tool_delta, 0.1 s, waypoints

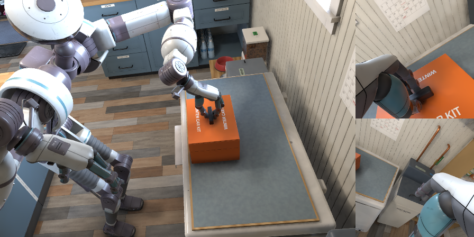R -304 600 428, 0 100 -1, 98 -1 -19, 119, tips 21 -14 152, 30 130 154, 6 130 155. L 26 859 899, 6 100 -2, -100 6 -4, 12, tips 21 -41 153, 33 -73 155, 8 -74 153. Base. Camera 1018, -9 69 72, 99 13 0

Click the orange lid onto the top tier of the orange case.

R500505501501501500500t500500500i500500500 L500501518500500500489t504476492i498513495m499511496 B500500499
